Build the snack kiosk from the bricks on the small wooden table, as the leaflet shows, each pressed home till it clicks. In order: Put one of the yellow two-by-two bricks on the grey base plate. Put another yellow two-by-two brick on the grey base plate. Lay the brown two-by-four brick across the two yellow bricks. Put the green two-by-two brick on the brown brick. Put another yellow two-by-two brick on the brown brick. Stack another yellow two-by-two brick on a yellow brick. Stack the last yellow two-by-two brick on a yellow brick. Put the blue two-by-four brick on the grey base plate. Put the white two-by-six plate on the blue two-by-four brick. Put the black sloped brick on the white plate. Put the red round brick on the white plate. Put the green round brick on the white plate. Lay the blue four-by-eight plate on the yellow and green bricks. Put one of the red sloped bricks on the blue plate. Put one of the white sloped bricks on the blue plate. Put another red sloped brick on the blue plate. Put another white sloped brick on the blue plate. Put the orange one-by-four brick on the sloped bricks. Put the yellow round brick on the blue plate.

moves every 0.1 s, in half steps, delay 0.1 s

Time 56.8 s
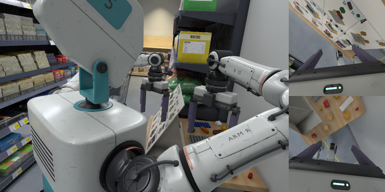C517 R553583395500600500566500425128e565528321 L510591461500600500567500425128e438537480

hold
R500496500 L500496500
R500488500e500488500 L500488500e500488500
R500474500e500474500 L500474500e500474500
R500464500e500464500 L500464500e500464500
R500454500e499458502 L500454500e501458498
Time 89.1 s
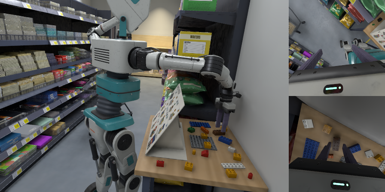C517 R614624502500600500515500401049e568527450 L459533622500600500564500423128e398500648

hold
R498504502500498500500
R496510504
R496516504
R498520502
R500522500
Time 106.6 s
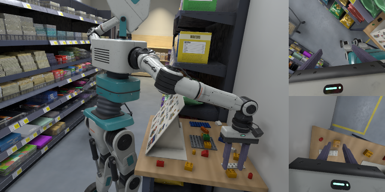C517 R590624412500600500400500503050e518537412 L459533622500600500564500423128e398500648

R500500500500500500500
R500500500
R500502500
R500514500
R502526502
R502528502
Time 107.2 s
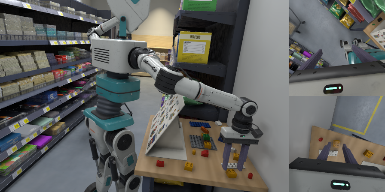C517 R590626412500600500400500503050e519537412 L459533622500600500564500423128e398500648

R500522500500502500460e504510502
R500512500500500500460
R500504500500500500460
R500502500
R500500500500500500469
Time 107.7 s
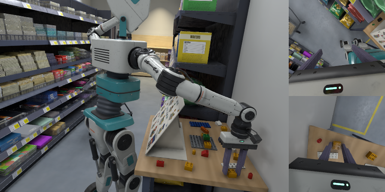C517 R591630412500600500400500503031e519538413 L459533622500600500564500423128e398500648

hold
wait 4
R500478500
R500454502
R498448518
R495452540500502500500e488496497
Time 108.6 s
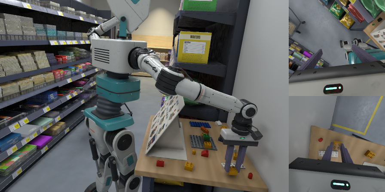C517 R590623413500600500400500503031e517536412 L459533622500600500564500423128e398500648

R496452568500504500500e490496497
R496450590500504502500e504496500
R492454604500504502500
R495460608502504500500
R493470612502504502500
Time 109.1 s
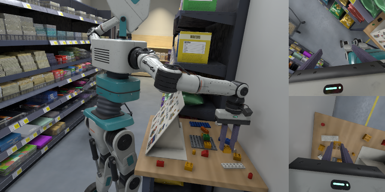C517 R589611435501600499400501507031e518534412 L459533622500600500564500423128e398500648

R493478614502506502500e545498513
R493490614e549500516
R493498614502504500500e560494523
R495508616502506500500e569490530
R493522612502506500500
